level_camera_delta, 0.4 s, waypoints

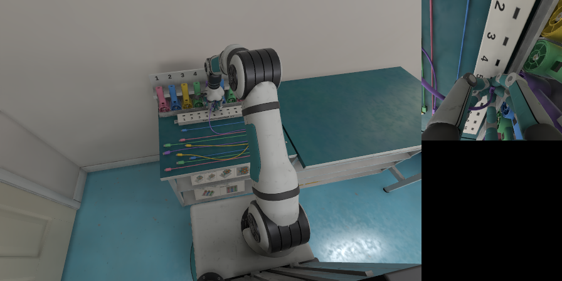R 16 697 692, 0 100 0, 42 0 91, 7, tips 0 -11 143, 12 -6 144, 6 8 143, -8 10 144, -9 -4 142. Base. Head -10 56. Camera 756, 0 83 56, 100 0 0

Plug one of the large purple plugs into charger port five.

R501494499499500501493t500513491i477509483m487482484r515480483l520508485 B500500500
